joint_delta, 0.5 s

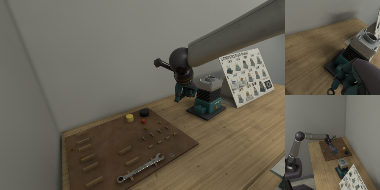R joints 1 26 22 92 -53 62 115, 598 36 135, 18 7 -98, 36 -93 0, 3, tips 18 33 106, 18 58 108, 7 44 65, -10 42 58, -21 41 52. Torso joints 595. Base. Camera 183 429 417, 82 -42 -40, -48 -87 -9

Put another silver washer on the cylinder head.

R660438491484565448305497t500503498i501495498m500500500r499501499l501499501 B500500500
